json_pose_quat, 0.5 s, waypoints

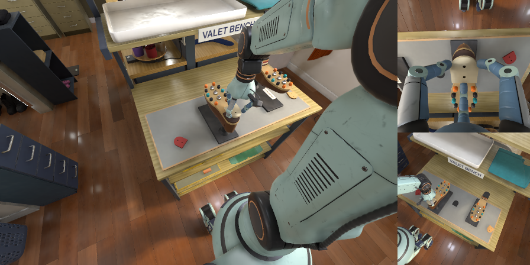R 335 -114 222, 0 0 -100, 53 85 0, 56, tips 0 -35 147, 32 18 146, -32 18 146. Base. Camera 37 181 661, 49 -22 -84, -41 -91 0
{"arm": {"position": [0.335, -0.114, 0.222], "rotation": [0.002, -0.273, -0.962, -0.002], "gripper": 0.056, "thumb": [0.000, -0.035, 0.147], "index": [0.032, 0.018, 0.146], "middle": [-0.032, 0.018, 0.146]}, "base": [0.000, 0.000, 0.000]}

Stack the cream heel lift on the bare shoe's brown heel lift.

{"arm": {"position": [0.335, -0.114, 0.199], "rotation": [0.000, -0.275, -0.961, -0.004], "gripper": 0.041, "thumb": [0.000, -0.030, 0.145], "index": [0.024, 0.014, 0.144], "middle": [-0.025, 0.014, 0.144]}}
